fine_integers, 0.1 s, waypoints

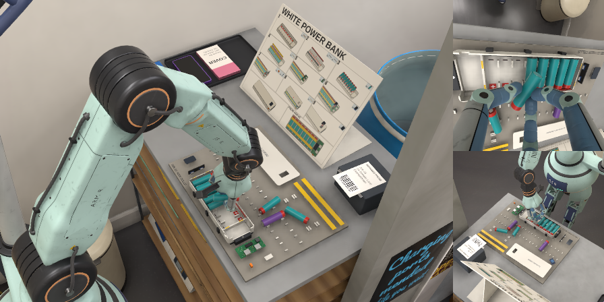R 392 119 70, 0 28 -96, 39 88 26, 12, tips 0 -19 148, 6 9 144, -8 9 144. Base. Camera 40 -531 1062, 32 59 -74, 88 -48 0
39243,11870,7002,-6093,-29880,-4295,1187,0,-1882,14792,639,916,14383,-764,902,14394,0,0,0

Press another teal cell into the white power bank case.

38379,11578,6914,-1554,-30752,-4910,0,0,-305,14081,-39,0,13819,-85,13,13886,-48,-23,2
